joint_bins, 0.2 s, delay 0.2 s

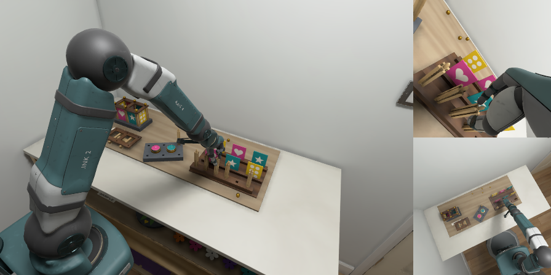R joints 11 23 121 -2 -21, 575 -93 117, 2 -22 -98, 99 10 0, 14, tips 15 26 124, 15 67 125, 6 43 74. Torso joints 604. Base. Camera -7 -368 724, 69 39 -62, 52 -85 4

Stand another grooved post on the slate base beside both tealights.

128 128 128 128 128 37 128 128 128 128 128 128 128 128 128 128 128 128 128
